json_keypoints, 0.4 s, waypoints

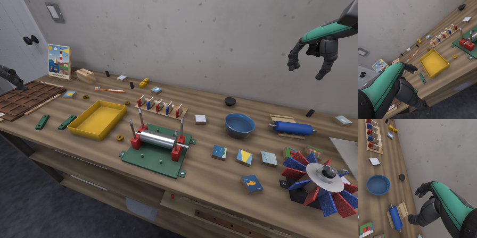R 490 -418 283, 3 -27 -96, 97 24 -4, 57, tips 15 10 125, 24 83 126, 6 83 126, -10 40 66, -21 39 59. L 500 405 240, -1 0 -100, -90 43 1, 96, tips 15 12 123, 23 -106 124, 6 -106 125, -10 -40 66, -21 -39 60. Base. Head -7 36. Camera 137 -11 453, 74 -10 -67, -12 -99 1
{"right": {"points": [486.8, -385.0, 398.4, 452.9, -426.9, 284.4, 528.0, -408.4, 281.6], "thumb": [15.2, 10.2, 124.6], "index": [23.6, 82.8, 125.7], "middle": [5.8, 82.6, 125.8], "ring": [-9.6, 40.4, 65.7], "little": [-21.5, 39.5, 59.1]}, "left": {"points": [500.6, 404.6, 360.1, 447.3, 430.1, 240.6, 552.0, 380.2, 239.6], "thumb": [15.1, 12.3, 123.0], "index": [23.2, -105.6, 124.3], "middle": [6.0, -106.2, 125.3], "ring": [-10.2, -39.9, 66.1], "little": [-21.1, -39.2, 59.7]}, "base": [0.0, 0.0, 0.000], "head": [-0.121, 0.621]}

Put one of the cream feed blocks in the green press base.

{"right": {"points": [512.5, -474.1, 422.8, 457.7, -500.4, 312.4, 531.1, -524.6, 308.8], "thumb": [15.3, 10.0, 124.6], "index": [23.6, 82.6, 125.7], "middle": [5.8, 82.5, 125.8], "ring": [-9.6, 40.4, 65.8], "little": [-20.9, 39.5, 58.4]}, "left": {"points": [500.8, 404.7, 360.0, 447.5, 430.3, 240.5, 552.2, 380.4, 239.4], "thumb": [15.1, 12.0, 123.1], "index": [22.6, -105.7, 124.2], "middle": [5.5, -106.2, 125.3], "ring": [-10.2, -39.9, 66.3], "little": [-21.1, -39.1, 60.3]}, "base": [0.0, -0.1, 0.000], "head": [-0.123, 0.621]}
